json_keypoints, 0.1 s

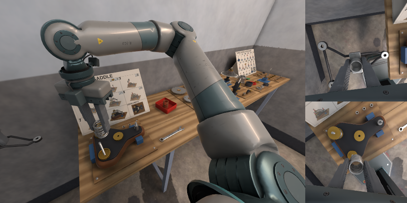R 438 -73 203, 0 -1 -100, -75 -66 0, 39. L 594 209 184, -1 0 -100, -14 -99 0, 30. Base. Head -38 35. Camera 125 -53 488, 64 -51 -57, -62 -79 0
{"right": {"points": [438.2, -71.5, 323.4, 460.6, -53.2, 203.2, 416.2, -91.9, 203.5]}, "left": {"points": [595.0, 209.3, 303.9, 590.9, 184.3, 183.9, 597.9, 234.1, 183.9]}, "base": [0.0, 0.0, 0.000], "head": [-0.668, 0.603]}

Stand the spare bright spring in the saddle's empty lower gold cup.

{"right": {"points": [436.6, -50.6, 295.7, 455.4, -34.4, 175.7, 418.5, -66.5, 175.6]}, "left": {"points": [594.6, 209.4, 305.1, 592.8, 199.5, 185.1, 595.6, 219.3, 185.1]}, "base": [-0.1, -0.1, 0.000], "head": [-0.667, 0.603]}
